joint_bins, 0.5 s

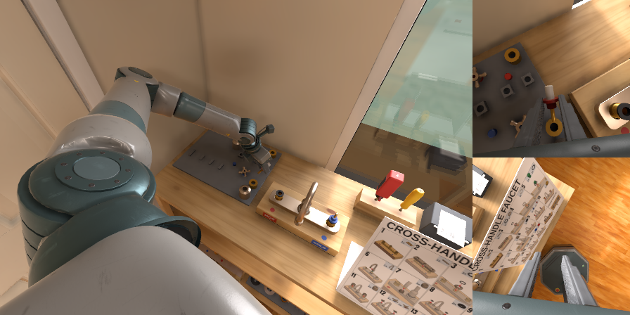R joints 103 58 -95 130 -81 90 -54, 463 -276 407, 0 0 -100, -82 -58 0, 40. L joints 63 64 -97 102 -123 43 -135, 587 409 95, 35 -11 -93, -12 -99 7, 28. Torso joints 871. Base. Head 47 48. Camera 109 58 815, 45 49 -75, 73 -68 0

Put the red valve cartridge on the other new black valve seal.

128 128 128 128 128 128 128 79 131 127 138 112 201 137 127 37 128 128 128 128 128 128
